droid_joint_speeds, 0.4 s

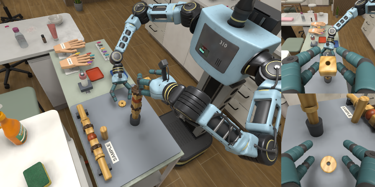R joints 68 59 -98 93 141 -33 5, 500 -137 79, 21 79 -57, 97 -26 0, 58, tips 19 -37 131, 19 37 131, -19 37 131, -19 -37 131. L joints 60 38 -36 99 110 -77 52, 485 41 390, 1 -89 -45, -100 0 -1, 29, tips 19 23 131, 19 -22 131, -19 -24 131, -19 23 131. Torso joints 684. Base. Camera 732 381 825, -35 -52 -78, -87 48 7

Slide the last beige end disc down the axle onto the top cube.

[-0.26, -0.13, 0.12, -0.23, 0.09, 0.01, -0.28, 0.48, 0.000, 0.000, 0.000, 0.000, 0.000, 0.000, 0.000, 0.000, 0.000, 0.000, 0.000, 0.000, 0.10, -0.23, -0.16, -0.04, -0.18, 0.13, 0.13, 0.74, 0.000, 0.000, 0.000, 0.000, 0.000, 0.000, 0.000, 0.003, 0.000, 0.000, -0.003, -0.001, 0.000, 0.000, 0.000, 0.000]
